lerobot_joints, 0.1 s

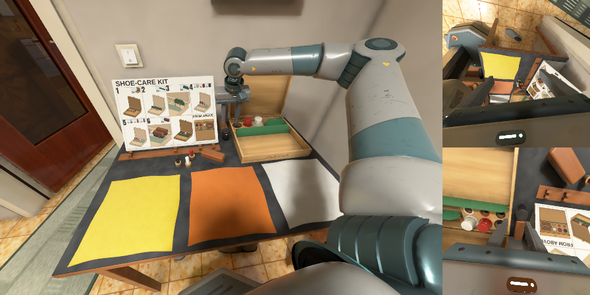R joints 117 50 -112 104 -88 80 -110, 650 -330 101, 25 -8 -96, 30 95 0, 48. L joints 116 60 -86 87 128 -99 -50, 567 337 282, 0 -50 -87, 100 1 0, 128. Torso joints 467. Head -26 41. Camera 130 -36 460, 67 -33 -66, -43 -90 0
{"right_j1.pos": 117.4, "right_j2.pos": 49.8, "right_j3.pos": -111.9, "right_j4.pos": 104.0, "right_j5.pos": -87.9, "right_j6.pos": 80.1, "right_j7.pos": -110.3, "right_grip.pos": 38, "left_j1.pos": 115.9, "left_j2.pos": 59.6, "left_j3.pos": -86.1, "left_j4.pos": 87.3, "left_j5.pos": 128.2, "left_j6.pos": -98.6, "left_j7.pos": -50.1, "left_grip.pos": 100, "t1.pos": 467.1, "pan.pos": -25.8, "tilt.pos": 41.3}

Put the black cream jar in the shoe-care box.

{"right_j1.pos": 115.9, "right_j2.pos": 48.5, "right_j3.pos": -112.5, "right_j4.pos": 105.5, "right_j5.pos": -89.1, "right_j6.pos": 78.3, "right_j7.pos": -107.3, "right_grip.pos": 38, "left_j1.pos": 115.9, "left_j2.pos": 59.6, "left_j3.pos": -86.1, "left_j4.pos": 87.3, "left_j5.pos": 128.2, "left_j6.pos": -98.6, "left_j7.pos": -50.1, "left_grip.pos": 100, "t1.pos": 467.4, "pan.pos": -25.8, "tilt.pos": 41.3}
